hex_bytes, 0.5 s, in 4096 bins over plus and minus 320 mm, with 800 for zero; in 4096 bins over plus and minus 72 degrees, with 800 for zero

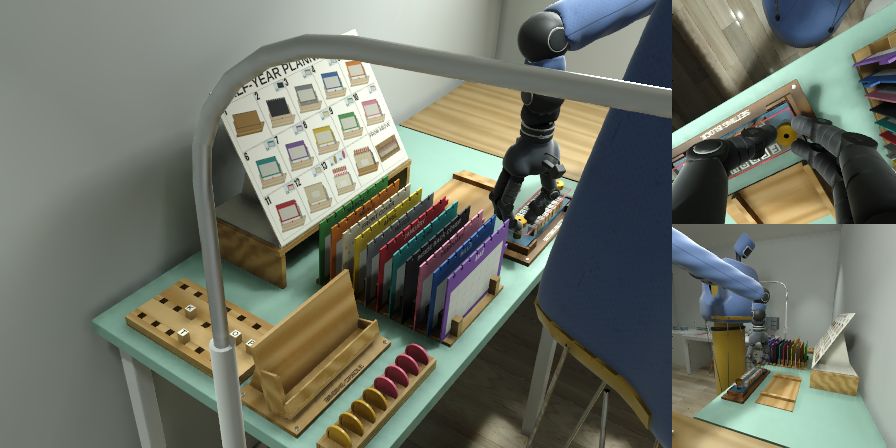R 367 782 1192, -1 100 -1, -94 -1 -34, 16, tips 0 -20 176, 15 18 177, -15 19 177. Base. Camera 856, 0 56 83, 100 0 0

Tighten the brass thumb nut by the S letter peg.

80D8078048047FFD9AFE1800800800800800800800800800800800800
